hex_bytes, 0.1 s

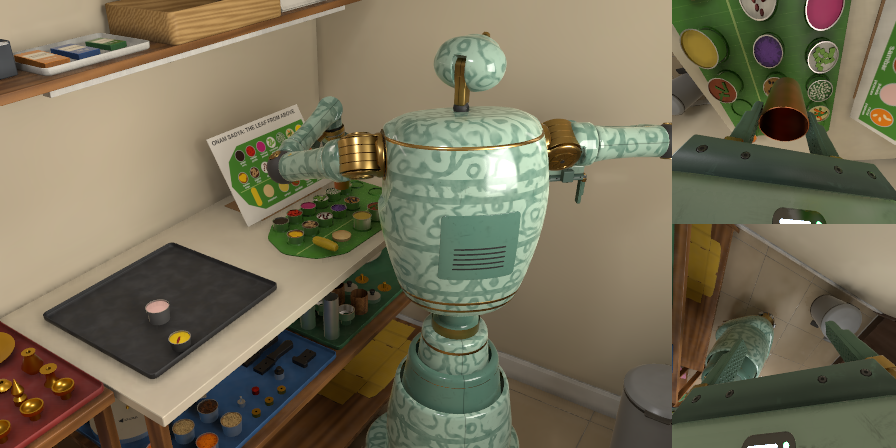R 647 902 1790, 0 100 0, 100 0 8, 110. L -3 853 1950, 17 98 10, -51 0 86, 57. Base. Camera 994, -1 47 88, 100 3 0

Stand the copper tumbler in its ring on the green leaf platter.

8008008008008008000006D883583E7F07FF79F92A800800800
